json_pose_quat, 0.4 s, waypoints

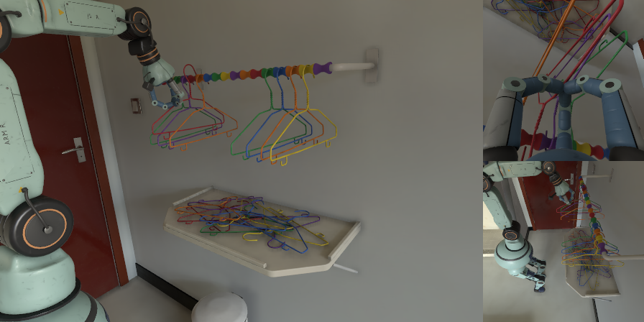R 411 42 423, 46 5 -89, -2 100 5, 0, tips 0 -8 132, 6 6 133, -5 6 132. Base. Camera -181 -710 490, 74 62 -27, 63 -78 -7
{"arm": {"position": [0.411, 0.042, 0.423], "rotation": [0.237, -0.005, 0.971, 0.025], "gripper": 0.000, "thumb": [0.000, -0.008, 0.132], "index": [0.006, 0.006, 0.133], "middle": [-0.005, 0.006, 0.132]}, "base": [0.000, 0.000, 0.000]}

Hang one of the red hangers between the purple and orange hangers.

{"arm": {"position": [0.428, 0.042, 0.398], "rotation": [0.240, -0.005, 0.970, 0.025], "gripper": 0.010, "thumb": [0.000, 0.007, 0.119], "index": [-0.014, -0.007, 0.111], "middle": [0.014, -0.008, 0.111]}}
